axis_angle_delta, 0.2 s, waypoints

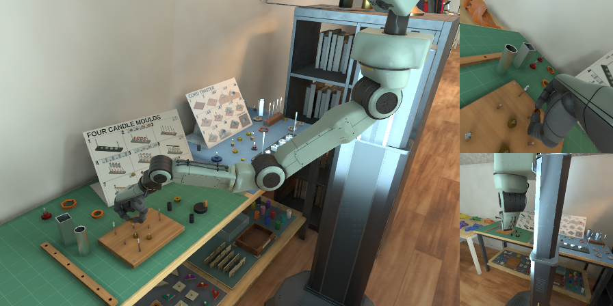R 573 -603 50, 0 0 -100, 20 -98 0, 4, tips 22 39 129, 24 70 131, 8 54 76, -14 52 67. Base. Camera 1165 164 821, -74 -47 -47, -55 83 3

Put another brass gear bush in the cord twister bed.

position: 0.0 0.1 -0.3; rotation: 0.16 0.99 0.00 2.9; gripper: 0.0; thumb: 0.1 0.7 -0.3; index: 0.1 -0.7 -0.4; middle: 0.0 0.0 0.0; ring: 0.0 0.0 0.0
base: 0.0 0.0 -0.1
